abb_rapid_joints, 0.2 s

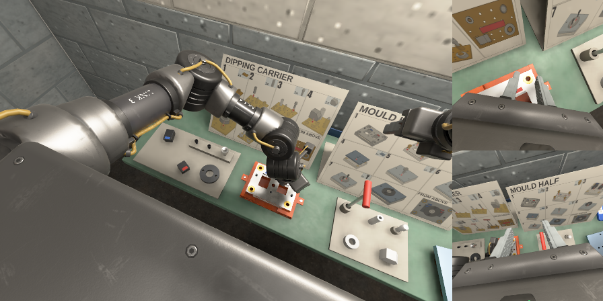R joints 122 28 -117 136 -69 -22 11, 511 -200 364, 57 3 -82, 6 -100 0, 60. L joints 72 3 -111 93 -46 -41 -48, 485 -54 63, 38 -29 -88, -59 -81 1, 33. Torso joints 909. Base. Head 25 58. Camera 113 28 730, 48 22 -85, 42 -91 0
T_ROB_R: MoveAbsJ [122.5,28.1,-117.2,135.8,-69.1,-22.1,11.2], vmax, fine, tool0;
T_ROB_R: g_MoveTo 59.7;
T_ROB_L: MoveAbsJ [71.5,3.1,-111.2,93.0,-46.2,-40.8,-48.2], vmax, fine, tool0;
T_ROB_L: g_MoveTo 32.6;
Set_torso [909.2];
Set_base [0.0,0.0,0.0];
Set_head [24.8,58.3];

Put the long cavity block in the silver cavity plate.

T_ROB_R: MoveAbsJ [122.5,28.0,-117.2,135.8,-69.1,-22.0,11.3], vmax, fine, tool0;
T_ROB_L: MoveAbsJ [72.7,5.9,-107.9,96.6,-52.3,-39.9,-39.8], vmax, fine, tool0;
T_ROB_L: g_MoveTo 35.6;
Set_base [0.1,0.0,0.0];
Set_head [24.6,58.3];
